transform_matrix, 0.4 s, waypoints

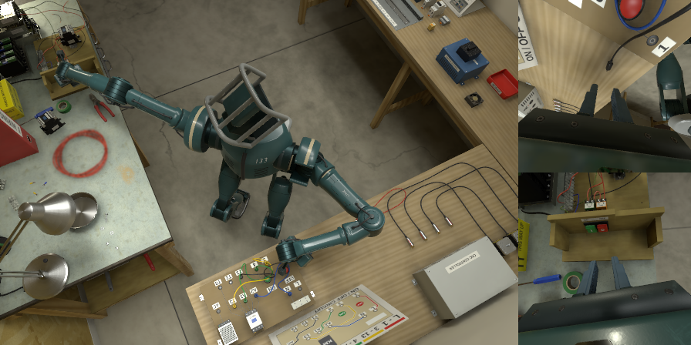R -36 -871 191, -32 -46 -83, -82 57 0, 26. L 330 319 107, -34 35 -87, -54 -83 -12, 26. Base. Camera 665 229 1532, -38 -12 -92, -33 94 1
right matrix: -0.465 -0.824 -0.322 -0.036 -0.682 0.566 -0.463 -0.871 0.564 0.004 -0.826 0.191; gripper: 0.026
left matrix: 0.772 -0.539 -0.338 0.330 -0.430 -0.834 0.347 0.319 -0.469 -0.122 -0.875 0.107; gripper: 0.026
base: 0.000 0.000 0.000

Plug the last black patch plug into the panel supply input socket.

right matrix: -0.465 -0.824 -0.323 -0.036 -0.682 0.566 -0.463 -0.871 0.565 0.005 -0.825 0.191
left matrix: 0.651 -0.587 -0.482 0.322 -0.473 -0.810 0.348 0.327 -0.594 0.001 -0.804 0.035
